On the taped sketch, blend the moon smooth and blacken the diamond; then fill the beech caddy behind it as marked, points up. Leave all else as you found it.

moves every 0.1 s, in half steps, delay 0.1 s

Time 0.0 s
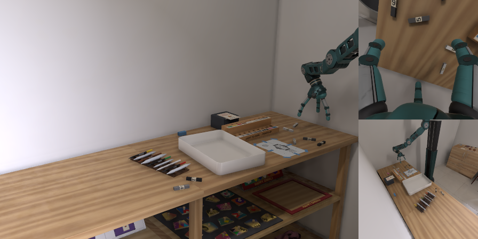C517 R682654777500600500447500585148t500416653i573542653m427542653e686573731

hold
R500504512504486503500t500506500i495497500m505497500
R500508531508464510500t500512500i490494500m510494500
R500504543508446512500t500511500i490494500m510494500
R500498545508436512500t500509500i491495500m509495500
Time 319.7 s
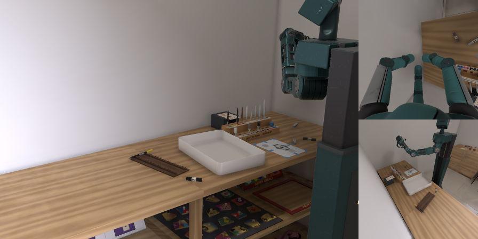C517 R678590767553582521415552508021t500481652i516509653m483510652e630601712

R498536498e500538500
R498538498e498538502
R500540500e500540500
R500538500e500538500
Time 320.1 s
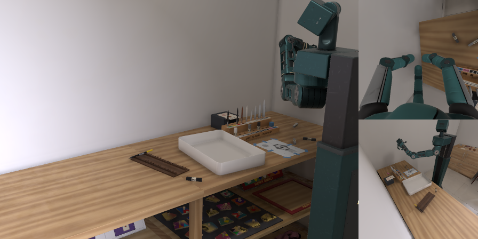C517 R678598766553583521415552509021t500481652i516509653m483510652e630610712

R500536500e500536500
R500536500e500536500
R500536500e500536500
R500536500e500536500
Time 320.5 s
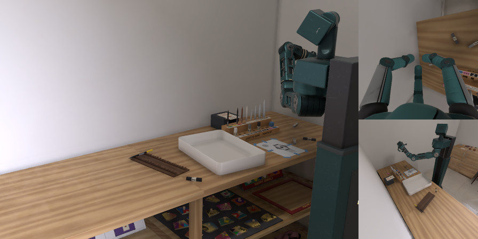C517 R678606766553582521415552508021t500481652i516509653m483510652e630618712

R500536500e500536500
R500536500e500536500
R500536500e500536500
R500534500e500534500
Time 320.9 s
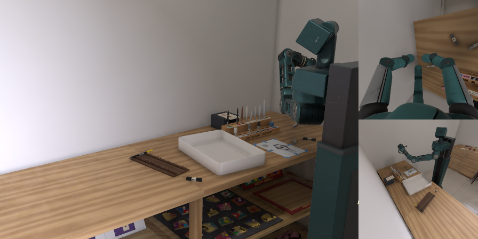C517 R678614767553582521415552508021t500481652i516509653m483510652e630626712

R500532500e500532500
R500532500e500532500
R500530500e500530502
R500522500e500524502
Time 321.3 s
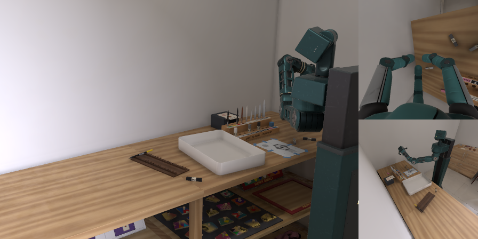C517 R678622767553582521415552508021t500481652i516509653m483510652e630633712

R500512500e500514502
hold
hold
hold
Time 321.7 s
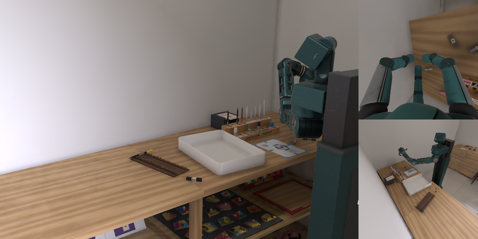C517 R678624767553582521415552509021t500481652i516509653m483510652e630635712

hold
hold
hold
B499500503
B499500508
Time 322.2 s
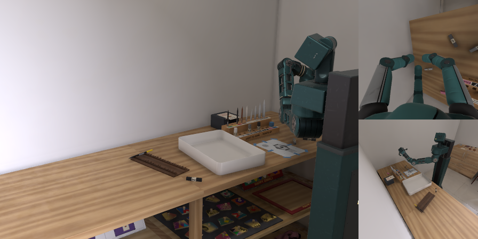C517 R678624767553582521415552508021t500481652i516509653m483510652e630635712

R498500498 B498500513
B497500517
B496500522
R500500500 B496500527
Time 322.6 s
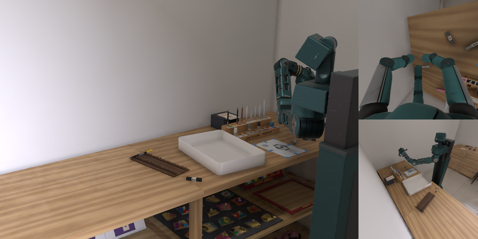C517 R670624767551583523415552504021t500481652i516509653m483510652e625635711

B495500531
B494500535
R498500500 B493500539
B492500543
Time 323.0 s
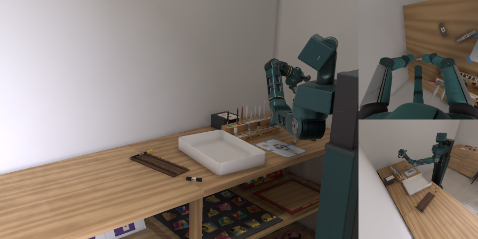C517 R655624768549583529415552495021t500481652i516509653m483510652e616635707

B492500547
B491500552
B490500555
B490499559
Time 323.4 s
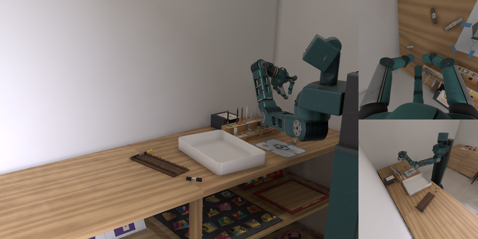C517 R633624766544583536417552482021t500481652i516509653m483510652e604635700

B489499562
R498500500 B489499565
B488499567
B488499571
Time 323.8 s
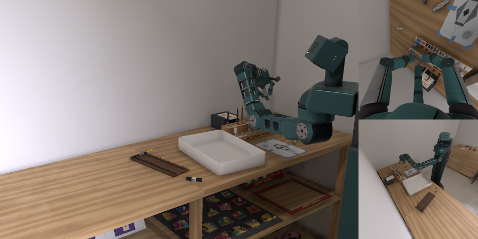C517 R605624758536583544422552466021t500481652i516509653m483510652e590635688

B487499573
B487499576
B486499578
B486499580
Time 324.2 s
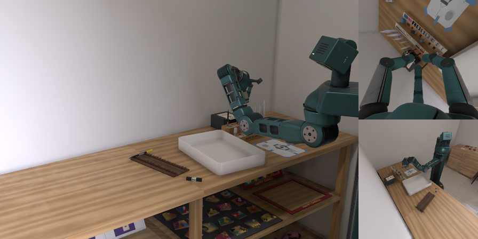C517 R576624743525582551432552449021t500481652i516509653m483510652e577635670

B486499582
B486499583
B485499584
R500500498 B485499585
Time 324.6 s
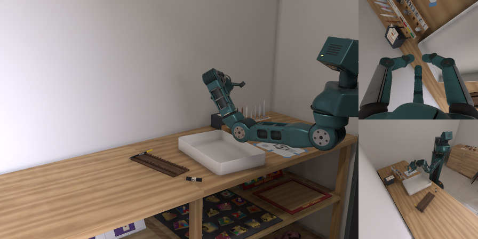C517 R548624719511582555447552433021t500481652i516509653m483510652e568635649

B485499586
B485499587
B485498587
B485498588
